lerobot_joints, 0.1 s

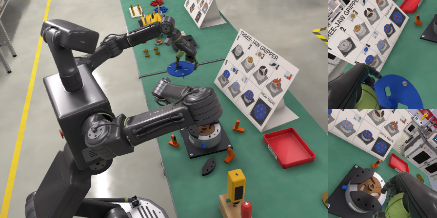R joints 113 30 -115 131 -116 87 -56, 404 -111 116, 0 0 -100, 93 -36 0, 27, tips 14 17 124, 15 75 125, 7 44 74, -10 40 66, -21 39 60. L joints 76 44 -59 85 77 -82 0, 563 231 152, -14 9 -99, -80 57 17, 48, tips 15 -4 125, 15 -90 126, 6 -45 63, -10 -43 56, -22 -42 51. Torso joints 363. Base. Camera -41 -980 1003, 27 73 -63, 89 -44 -12
{"right_j1.pos": 112.7, "right_j2.pos": 29.5, "right_j3.pos": -115.0, "right_j4.pos": 130.8, "right_j5.pos": -115.5, "right_j6.pos": 86.7, "right_j7.pos": -55.7, "right_grip.pos": 28, "right_thumb_x.pos": 14.3, "right_thumb_y.pos": 17.4, "right_thumb_z.pos": 124.4, "right_index_x.pos": 14.7, "right_index_y.pos": 75.4, "right_index_z.pos": 125.4, "right_middle_x.pos": 6.6, "right_middle_y.pos": 43.9, "right_middle_z.pos": 73.7, "right_ring_x.pos": -9.9, "right_ring_y.pos": 40.1, "right_ring_z.pos": 65.8, "right_little_x.pos": -21.1, "right_little_y.pos": 39.4, "right_little_z.pos": 59.5, "left_j1.pos": 75.6, "left_j2.pos": 44.5, "left_j3.pos": -59.3, "left_j4.pos": 85.0, "left_j5.pos": 77.1, "left_j6.pos": -81.6, "left_j7.pos": 0.3, "left_grip.pos": 50, "left_thumb_x.pos": 15.1, "left_thumb_y.pos": -3.8, "left_thumb_z.pos": 124.8, "left_index_x.pos": 14.9, "left_index_y.pos": -89.7, "left_index_z.pos": 125.6, "left_middle_x.pos": 6.3, "left_middle_y.pos": -44.7, "left_middle_z.pos": 62.8, "left_ring_x.pos": -10.4, "left_ring_y.pos": -42.7, "left_ring_z.pos": 56.3, "left_little_x.pos": -21.8, "left_little_y.pos": -41.6, "left_little_z.pos": 51.4, "t1.pos": 362.7, "forward.pos": 0.0, "left.pos": 0.0, "turn_left.pos": 0.0}

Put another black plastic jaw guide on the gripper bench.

{"right_j1.pos": 110.8, "right_j2.pos": 27.9, "right_j3.pos": -115.5, "right_j4.pos": 130.2, "right_j5.pos": -119.2, "right_j6.pos": 84.0, "right_j7.pos": -57.9, "right_grip.pos": 28, "right_thumb_x.pos": 14.5, "right_thumb_y.pos": 18.0, "right_thumb_z.pos": 124.4, "right_index_x.pos": 14.8, "right_index_y.pos": 75.1, "right_index_z.pos": 125.4, "right_middle_x.pos": 6.6, "right_middle_y.pos": 44.0, "right_middle_z.pos": 73.9, "right_ring_x.pos": -10.0, "right_ring_y.pos": 40.8, "right_ring_z.pos": 65.1, "right_little_x.pos": -20.9, "right_little_y.pos": 39.4, "right_little_z.pos": 59.6, "left_j1.pos": 75.7, "left_j2.pos": 44.4, "left_j3.pos": -59.3, "left_j4.pos": 84.9, "left_j5.pos": 77.2, "left_j6.pos": -81.7, "left_j7.pos": 0.3, "left_grip.pos": 35, "left_thumb_x.pos": 15.7, "left_thumb_y.pos": -23.0, "left_thumb_z.pos": 124.6, "left_index_x.pos": 16.1, "left_index_y.pos": -68.3, "left_index_z.pos": 124.6, "left_middle_x.pos": 6.3, "left_middle_y.pos": -44.8, "left_middle_z.pos": 62.7, "left_ring_x.pos": -10.6, "left_ring_y.pos": -43.0, "left_ring_z.pos": 56.1, "left_little_x.pos": -21.2, "left_little_y.pos": -40.9, "left_little_z.pos": 51.5, "t1.pos": 362.7, "forward.pos": 0.0, "left.pos": -0.2, "turn_left.pos": 0.0}
